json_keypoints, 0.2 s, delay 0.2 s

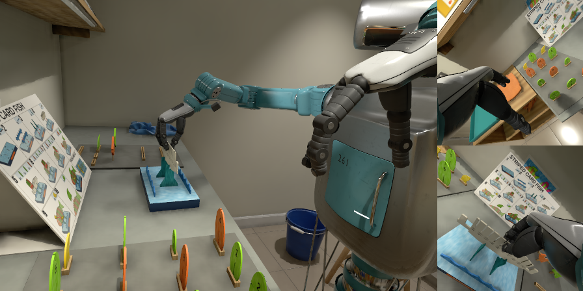R 580 -303 150, 9 3 -100, 99 8 9, 0, tips 15 38 124, 24 53 126, 6 53 126. L 450 288 317, 0 0 -100, -100 0 0, 96, tips 15 12 123, 21 -106 124, 4 -106 125. Base. Camera 686 514 399, -30 -91 -28, -95 28 9
{"right": {"points": [569.8, -306.3, 270.0, 570.4, -303.7, 149.6, 590.2, -302.2, 151.4], "thumb": [14.6, 38.5, 124.3], "index": [23.8, 53.1, 125.7], "middle": [6.5, 53.5, 125.9]}, "left": {"points": [450.3, 288.9, 437.2, 392.2, 288.3, 317.2, 508.2, 288.7, 317.1], "thumb": [15.1, 12.0, 123.1], "index": [21.2, -105.7, 124.2], "middle": [4.1, -106.2, 125.3]}, "base": [0.0, 0.0, 0.000]}

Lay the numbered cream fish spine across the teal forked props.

{"right": {"points": [569.6, -306.2, 268.3, 570.1, -303.7, 147.9, 590.0, -302.1, 149.7], "thumb": [15.2, 42.6, 123.3], "index": [24.0, 50.9, 125.4], "middle": [6.3, 51.0, 124.9]}, "left": {"points": [450.4, 288.9, 437.2, 392.3, 288.4, 317.2, 508.3, 288.7, 317.1]}, "base": [0.1, -0.2, 0.000]}
